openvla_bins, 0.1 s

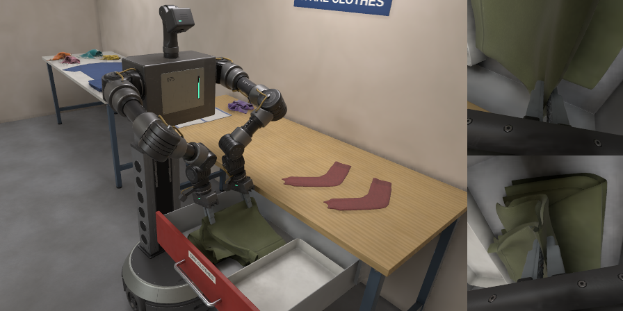R -89 255 1392, 22 94 28, -61 -9 79, 7. L 61 207 1500, 30 89 33, -60 -9 79, 7. Base. Camera 968, 4 -90 -44

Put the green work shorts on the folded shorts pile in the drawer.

126 129 132 128 128 128 13 126 129 132 128 128 127 16 128 128 128
